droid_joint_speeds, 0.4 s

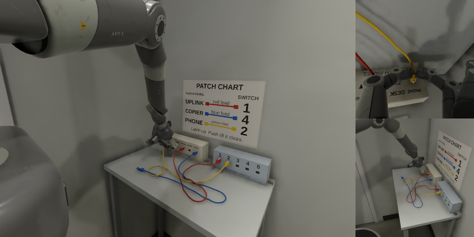R joints -16 68 19 74 -63 21 -26, 752 361 45, 42 19 -89, -8 98 17, 4, tips 0 -16 157, 30 122 159, 0 11 158, -30 123 158. Torso joints 912. Camera 126 -241 421, 75 62 -23, 64 -77 1

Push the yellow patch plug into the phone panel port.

[0.04, 0.07, 0.08, -0.13, 0.03, 0.10, -0.17, 1.00, 0.000, 0.007, -0.001, 0.000, -0.023, 0.018, 0.000, -0.008, -0.003, 0.000, -0.023, 0.017, 0.000]
